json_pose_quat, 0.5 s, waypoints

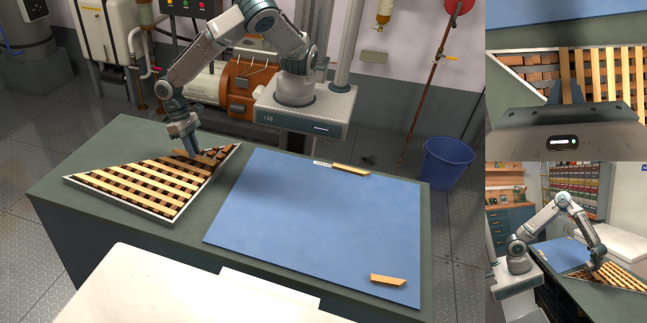R 463 -229 62, 16 39 -91, 99 -11 13, 18. Base. Camera 1286 243 791, -73 -27 -63, -35 94 0
{"arm": {"position": [0.463, -0.229, 0.062], "rotation": [0.090, -0.717, -0.663, -0.197], "gripper": 0.018}, "base": [0.000, 0.000, 0.000]}

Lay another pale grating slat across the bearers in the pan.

{"arm": {"position": [0.459, -0.228, 0.050], "rotation": [0.091, -0.715, -0.664, -0.198], "gripper": 0.000}}
